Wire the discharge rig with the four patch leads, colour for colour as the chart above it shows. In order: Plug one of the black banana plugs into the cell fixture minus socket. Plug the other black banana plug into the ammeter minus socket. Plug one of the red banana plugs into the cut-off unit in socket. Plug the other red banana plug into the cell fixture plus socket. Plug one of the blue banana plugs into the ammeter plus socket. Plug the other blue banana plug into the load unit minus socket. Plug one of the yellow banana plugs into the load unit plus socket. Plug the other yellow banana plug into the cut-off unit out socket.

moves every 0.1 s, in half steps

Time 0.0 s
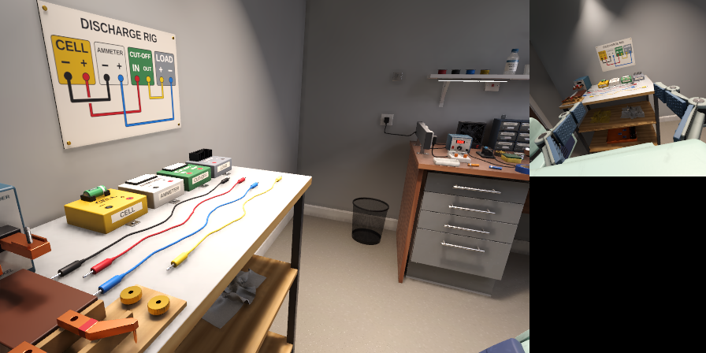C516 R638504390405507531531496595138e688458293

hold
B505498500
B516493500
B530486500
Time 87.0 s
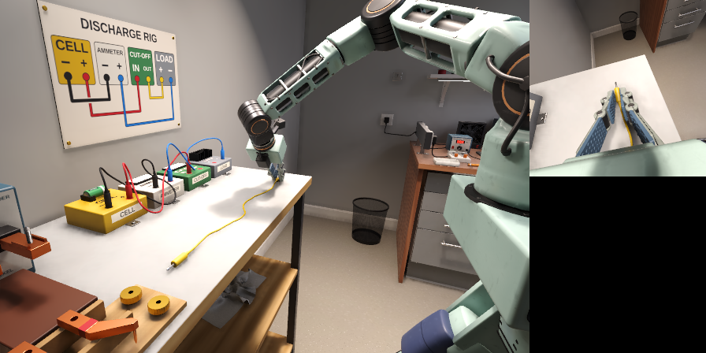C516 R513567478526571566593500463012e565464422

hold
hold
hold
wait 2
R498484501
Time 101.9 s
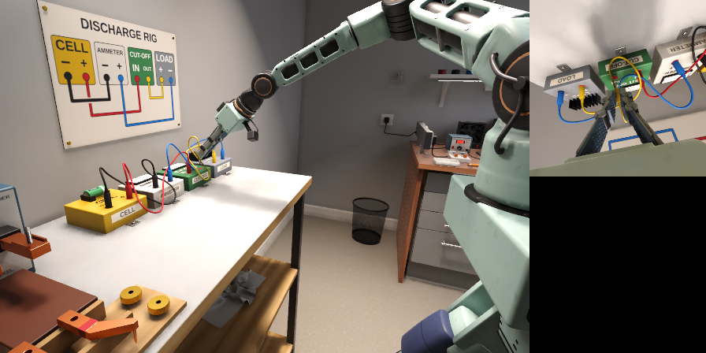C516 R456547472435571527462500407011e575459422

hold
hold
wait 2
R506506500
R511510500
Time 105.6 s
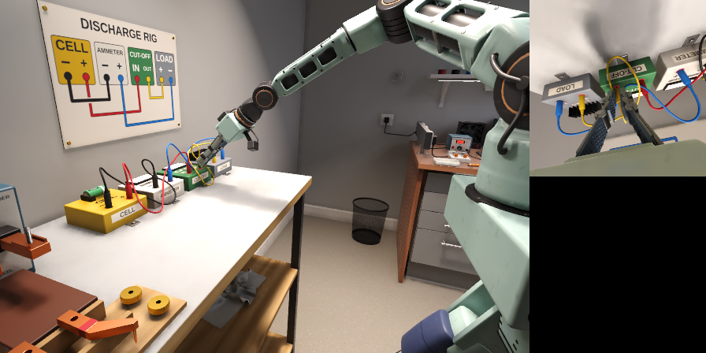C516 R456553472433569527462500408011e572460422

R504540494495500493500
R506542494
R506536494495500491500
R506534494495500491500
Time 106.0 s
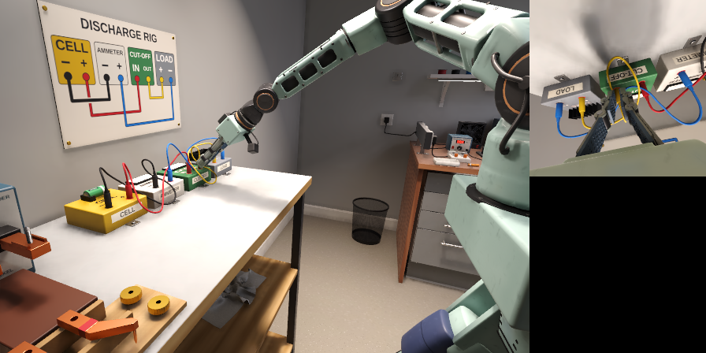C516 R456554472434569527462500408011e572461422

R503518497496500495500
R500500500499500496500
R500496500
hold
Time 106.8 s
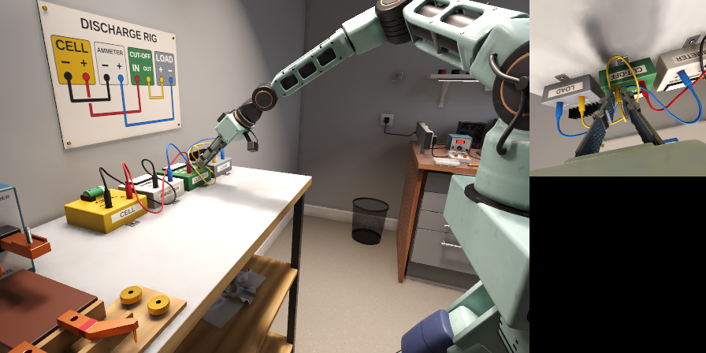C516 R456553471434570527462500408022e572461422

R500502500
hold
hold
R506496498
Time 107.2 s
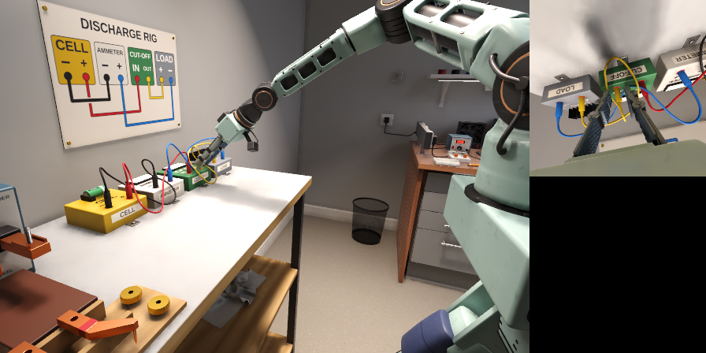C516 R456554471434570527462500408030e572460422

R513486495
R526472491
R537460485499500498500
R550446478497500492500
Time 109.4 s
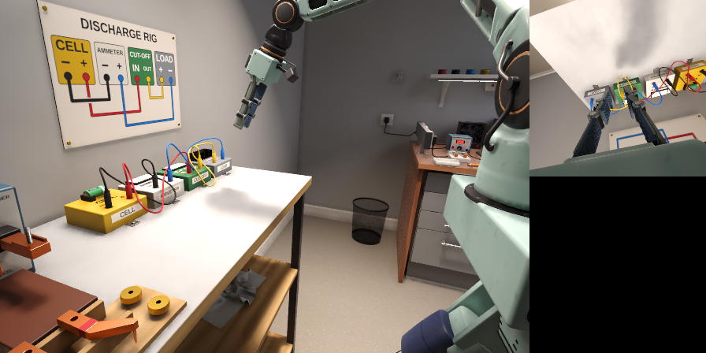C516 R487521459461591516461500408030e593439411

done
